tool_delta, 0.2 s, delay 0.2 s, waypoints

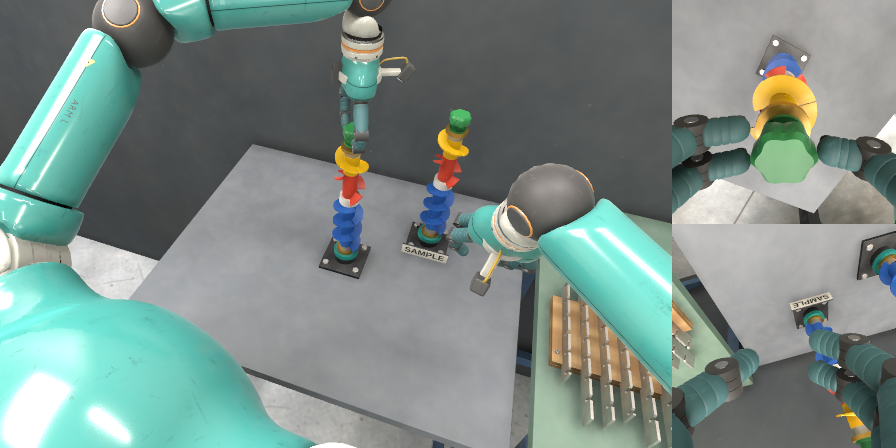R 223 483 416, 9 87 49, -88 -17 45, 33, tips 0 -25 145, 12 25 147, -12 24 146. L 43 447 628, -1 100 -1, 9 -1 -100, 39, tips 0 29 130, 12 -28 130, -12 -28 131. Base. Camera 763, 2 72 69, 100 -3 0

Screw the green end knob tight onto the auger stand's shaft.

R500499498500500500501t500500500i500500500m500499500 L500500500500500435490t500495500i500505501m500505500 B500500500
